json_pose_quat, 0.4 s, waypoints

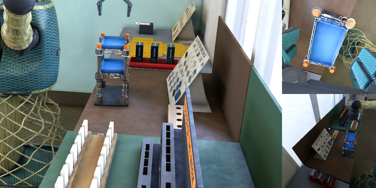R 533 -277 416, 0 0 -100, -100 -8 0, 112. Base. Camera 746 -2013 753, -4 93 -38, 100 6 5
{"arm": {"position": [0.533, -0.277, 0.416], "rotation": [0.001, -0.735, 0.678, -0.001], "gripper": 0.112}, "base": [0.000, 0.000, 0.000]}

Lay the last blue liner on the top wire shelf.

{"arm": {"position": [0.533, -0.281, 0.423], "rotation": [-0.001, -0.734, 0.679, -0.002]}}
